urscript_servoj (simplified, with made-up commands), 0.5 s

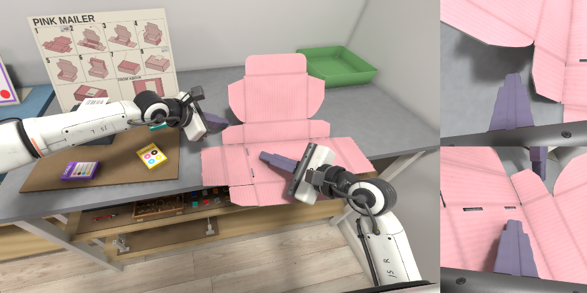R joints -14 12 8 130 -136 59 -70, 473 -191 819, 78 44 -44, 62 -52 58, 0. L joints 77 20 -93 78 -100 28 -20, 609 -93 837, 40 -68 -61, -92 -29 -28, 0. Torso joints 292. Base. Head -9 49. Camera 145 -11 1259, 65 -10 -75, -15 -99 0
right: servoj([-0.2464, 0.2019, 0.1419, 2.2646, -2.3740, 1.0348, -1.2189])
right: rq_move(255)
left: servoj([1.3474, 0.3462, -1.6301, 1.3649, -1.7537, 0.4820, -0.3498])
left: rq_move(255)
set_torso([0.292])
set_base([0.000, 0.000, 0.0000])
set_head([-0.1494, 0.8500])

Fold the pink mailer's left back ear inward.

right: servoj([-0.2386, 0.2055, 0.1314, 2.2399, -2.3935, 1.0644, -1.2097])
left: servoj([1.3353, 0.3909, -1.6530, 1.5374, -2.1314, 0.4994, 0.0064])
set_torso([0.291])
set_base([0.000, 0.000, -0.0001])
